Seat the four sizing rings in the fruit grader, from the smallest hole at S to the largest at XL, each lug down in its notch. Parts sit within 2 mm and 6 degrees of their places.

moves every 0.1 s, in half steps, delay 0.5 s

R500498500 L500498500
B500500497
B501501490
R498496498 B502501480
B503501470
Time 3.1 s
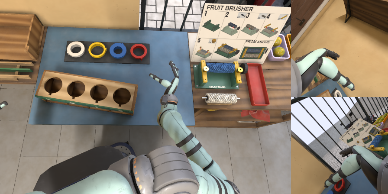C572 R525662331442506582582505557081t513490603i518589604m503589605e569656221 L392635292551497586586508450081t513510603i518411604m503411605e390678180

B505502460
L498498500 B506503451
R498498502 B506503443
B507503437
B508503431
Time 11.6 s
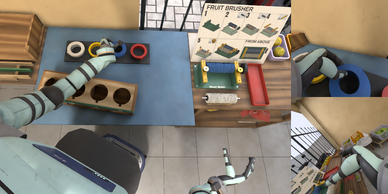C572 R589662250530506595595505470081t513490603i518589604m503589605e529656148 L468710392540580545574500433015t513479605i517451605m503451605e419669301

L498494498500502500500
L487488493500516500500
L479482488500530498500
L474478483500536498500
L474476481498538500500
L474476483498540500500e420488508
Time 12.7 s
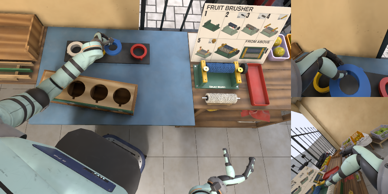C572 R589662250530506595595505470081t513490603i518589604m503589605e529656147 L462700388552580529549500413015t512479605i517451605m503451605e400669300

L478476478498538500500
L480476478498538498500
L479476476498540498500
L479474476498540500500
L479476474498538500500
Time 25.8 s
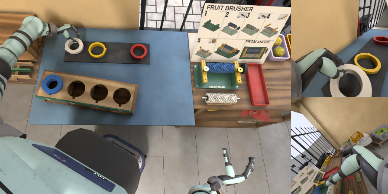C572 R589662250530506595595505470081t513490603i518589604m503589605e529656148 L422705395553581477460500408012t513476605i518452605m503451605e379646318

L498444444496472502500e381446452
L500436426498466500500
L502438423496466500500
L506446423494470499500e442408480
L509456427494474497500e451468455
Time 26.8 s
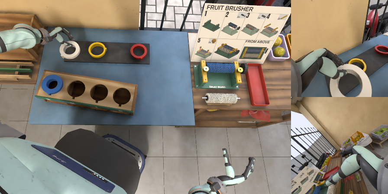C572 R589662250530506595595505470081t513490603i518589604m503589605e529656148 L424688373558581493496495400012t513476605i518452605m503451605e350623305

L508502401496464498500
L508508405496466498500
L509518409496468498500
L507522431498476500500
L505520467e514524464
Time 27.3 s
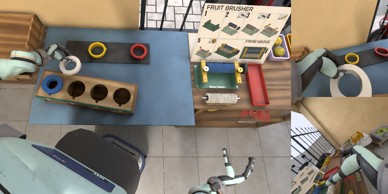C572 R589662250530506595595505470081t513490603i518589604m503589605e529656147 L425685350559581508524492403012t513476605i518452605m503451605e344638283

L501516494e503504494
L500512502498500500500e502500498
L500506502e502502498
hold
hold
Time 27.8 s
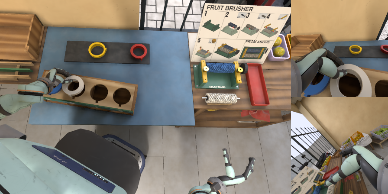C572 R589662249530506595595505470081t513490603i518589604m503589605e529656147 L427690330556580521546490412012t513476605i518452605m503451605e349653263

hold
hold
hold
hold
L500500502
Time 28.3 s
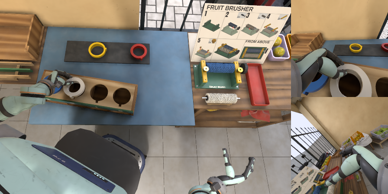C572 R589662250530506595595505470081t513490603i518589604m503589605e529656148 L427691330556580520546490412012t513476605i518452605m503451605e350653263

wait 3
L500504502500498498500
L500510504
L500508504498498500500
L498504504500498500500
L498502502504498502500
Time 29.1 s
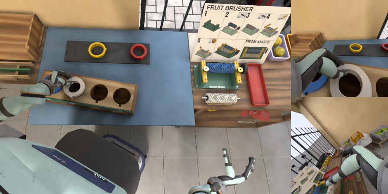C572 R589662250530506595595505470081t513490603i518589604m503589605e529656148 L427692331556581520546490412012t513476605i518452605m503451605e350653263

L500502502509498505500
L502502502509504505500
L504502502506508503500
L504500502504508504500e493492509
L502498502504506504500
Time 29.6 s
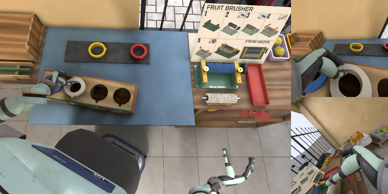C572 R589662250530506595595505470081t513490603i518589604m503589605e529656148 L427694332556580522548491413012t513476605i518452605m503451605e351655261

hold
hold
hold
Lt501494499i500503499m500502499
Lt500501500i500501500m500501500
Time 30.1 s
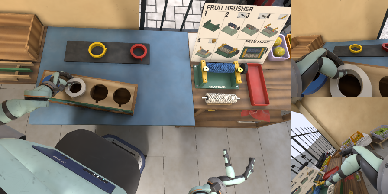C572 R589662250530506595595505470081t513490603i518589604m503589605e529656148 L427694332553581524544498410012t513476605i518453605m503452604e350654262

Li500499500m500499500
Lt500501500i500498500m500498500
Lt500501500i500497500m500497500
Lt500502500i500496500m500496500
Lt501505499i500491500m500492500
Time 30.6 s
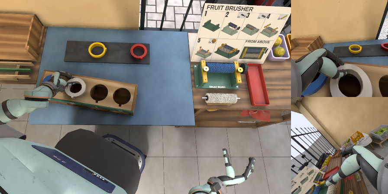C572 R589662250530506595595505470081t513490603i518589604m503589605e529656148 L427694332553581524544498410013t513478605i518452605m503452604e350654262

Lt500502500m500493501
Lt500500499m500494501
Lt500498500i500497500
Lm500497501
Lm500497501
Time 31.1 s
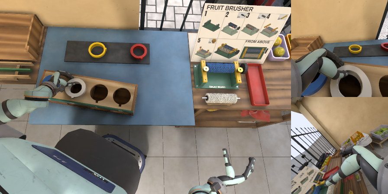C572 R589662250530506595595505470081t513490603i518589604m503589605e529656148 L427694332553581524544498410021t512481605i518448605m503447604e350654262

Lm500497501
Lm500497501
Lm500497501
L507478505m500497501
L516440515500498500500m500497501e509506525
L535432531m500501500e529524547
L560462552502498500500e559548566
L575488567t500497499i500501499m500502499e580554574
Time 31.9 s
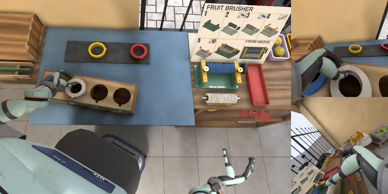C572 R589662250530506595595505470081t513490603i518589604m503589605e529656148 L427694332553581524544498410026t513480605i518441605m504442605e350654262

L579500570500498500500t500499500i500501500m500502499e586546574
L579508568500498500500t500499500e585534568
L577516567m500501500e582526560
L575522567502498500500e578516556
L573528565502496498500e576508553
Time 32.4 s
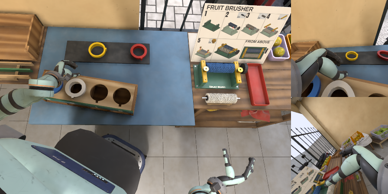C572 R589662250530506595595505470081t513490603i518589604m503589605e529656148 L439684342553581526545499411026t513480604i518442605m504441606e362663276

L571532563e573502549
L571534563502498500500e575498547
L571534565502498500500e577492546
L571534563e579484544
L571534563502496498500e583478544
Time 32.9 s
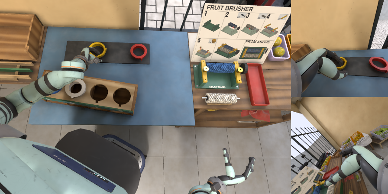C572 R589662250530506595595505470081t513490603i518589604m503589605e529656148 L463690363553580527547499412024t513479604i518442605m504442605e385669293

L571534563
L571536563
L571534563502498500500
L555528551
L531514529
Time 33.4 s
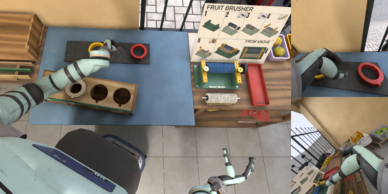C572 R589662250530506595595505470081t513490603i518589604m503589605e529656148 L481699380552580529549500413024t513479604i518442605m504442605e407666306

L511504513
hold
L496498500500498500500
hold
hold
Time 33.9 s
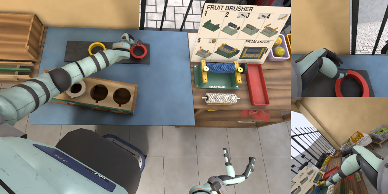C572 R590662250530506595595505470081t513490603i518589604m503589605e529656148 L498708395552580530550500413024t513479604i518442605m504442605e431655314

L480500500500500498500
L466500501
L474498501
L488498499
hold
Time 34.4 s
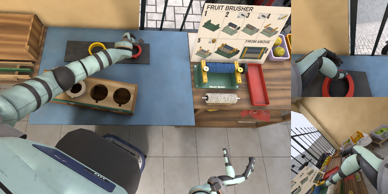C572 R589662250530506595595505470081t513490603i518589604m503589605e529656147 L498708395552580531551501414024t513479604i518442605m504442605e433654315

hold
hold
hold
hold
L496496496
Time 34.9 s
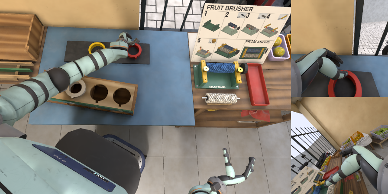C572 R589662250530506595595505470081t513490603i518589604m503589605e529656147 L493708395552580531551500414024t513479604i518442605m504442605e428656314

hold
hold
hold
L488506501502502502500
L480514502502502504500
L484518500
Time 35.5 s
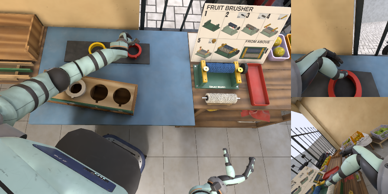C572 R589662250530506595595505470081t513490603i518589604m503589605e529656147 L493708395552580531551500414024t513479604i518442605m504442605e427657314

L492522499502500500500
L498524500
L500524500
L498514498
hold
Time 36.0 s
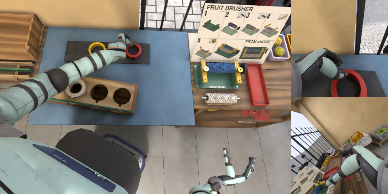C572 R589662250530506595595505470081t513490603i518589604m503589605e529656147 L490712395551580531550502413024t513479604i518442605m504442605e426657314

hold
Lt500497500i500503500m500502500
Lt500495500i500505500m500505500
hold
L500498500t500496500i500505500m500505500
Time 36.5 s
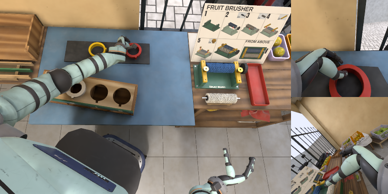C572 R590662250530506595595505470081t513490603i518589604m503589605e529656147 L490717395551580532550502413024t513479604i518442605m504442605e429657313

Lt500496500i500505500m500505500
Lt500496500i500505500m500505500
Lt500496500i500505500m500505500
Lt500499500i500501500m500501500
L498498498t500495498i499503498m500501499
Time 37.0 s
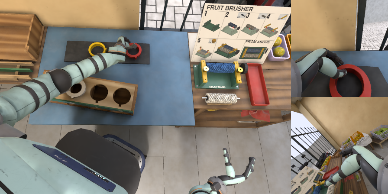C572 R590662250530506595595505470081t513490603i518589604m503589605e529656147 L490717395551580532550502413014t513474604i518448605m504448605e429657313

Lt500491497i499505498m500502499
hold
Li500506498
Lm500503499
Lm500503498
hold
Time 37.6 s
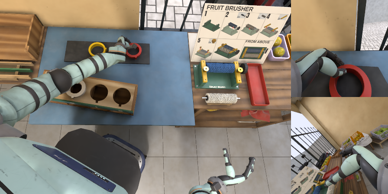C572 R590662250530506595595505470081t513490603i518589604m503589605e529656147 L491717395551580532550502413008t513472604i518451605m503451606e429657313

L498494498
L498480498e485498508
L498464498
L498444500
L498434500
L498454500
L498482498
Lt502491497
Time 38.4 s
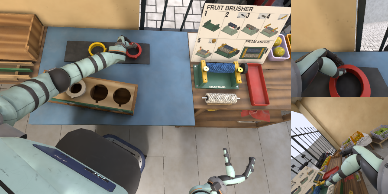C572 R590662250530506595595505470081t513490603i518589604m503589605e529656147 L490712395551580532550502413008t512472604i518452605m503451605e426657314

hold
L495494494500502500500
L480474466498508498500
L465452435496514496500e415530478
L456442422494516497500e407526475
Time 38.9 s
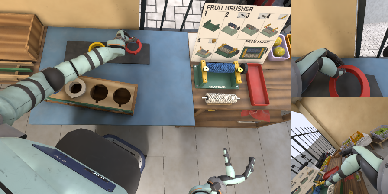C572 R590662250530506595595505470081t513490603i518589604m503589605e529656148 L490704395551580532550502413008t512472604i518452605m503451605e423657315

L456444418494516497500e415520472
L458446418494518499500e423514472
L458450420494518499500e427508471
L457460416494516497500e429506469
L455472410494518499500e428504463
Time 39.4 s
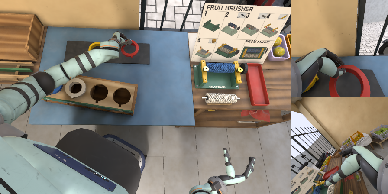C572 R589662250530506595595505470081t513490603i518589604m503589605e529656147 L483695381555580524541499409008t512472604i518452605m503451605e408662311

L453484410494518499500e426500459
L451494409492516499500e425494455
L452500406492516499500e425490453
L454504406494518499500e425484451
L455514412494518499500
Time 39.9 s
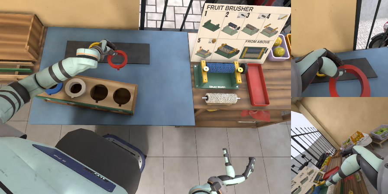C572 R589662250530506595595505470081t513490603i518589604m503589605e529656148 L471685357559580511526494404008t513472604i518452605m503451605e387665301

L460522424494514499500
L477524454496508500500
L492518485498504500500
L500512498
L500508502
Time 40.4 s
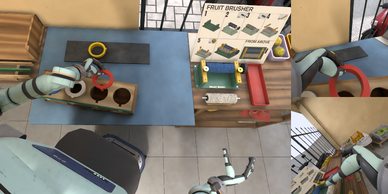C572 R589662250530506595595505470081t513490603i518589604m503589605e529656148 L459687332561579498511489401008t512472604i518452605m503451605e367662288

L500502502498500500500
L500498500
hold
hold
hold
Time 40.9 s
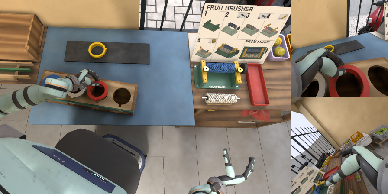C572 R589662250530506595595505470081t513490603i518589604m503589605e529656148 L457691329561579495508487401008t512472604i518452605m503451605e362661282

hold
L500498502t503491498i499504499
hold
L500498500
hold
L500498500
hold
L500504498502502498500
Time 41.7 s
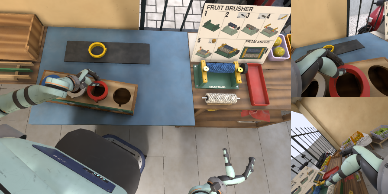C572 R589662250530506595595505470081t513490603i518589604m503589605e529656148 L457691329560579495508487401008t513472604i518451605m503451605e363661283

L500510498502502496500
L498508500502500496500
L498504502
L500504502506500499500
L500502500510500501500t501491497i500506498
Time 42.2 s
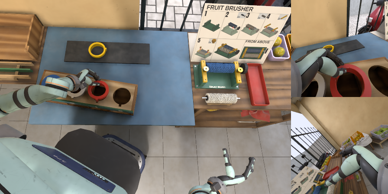C572 R589662250530506595595505470081t513490603i518589604m503589605e529656148 L457692329561579495508487401008t514472605i517451605m503451605e362661282

L502502500510502501500
L504500500506506501500
L502500500506508501500
L502498498506506499500
L500498498
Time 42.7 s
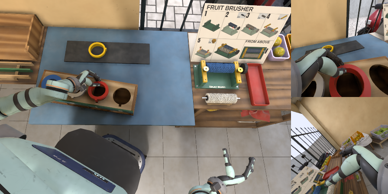C572 R589662250530506595595505470081t513490603i518589604m503589605e529656148 L457694329562578498507492401008t514472605i517451605m503451605e362662280

hold
hold
L500496500502498500500
L500492498506498499500e500500496
L500494498506498499500
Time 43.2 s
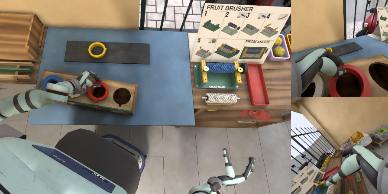C572 R589662250530506595595505470081t513490603i518589604m503589605e529656148 L458694329562579500503497400008t513472604i518451605m503451605e361661279

L498498500504498500500
L500502500506500501500
L500502498506500501500
L500502498
hold
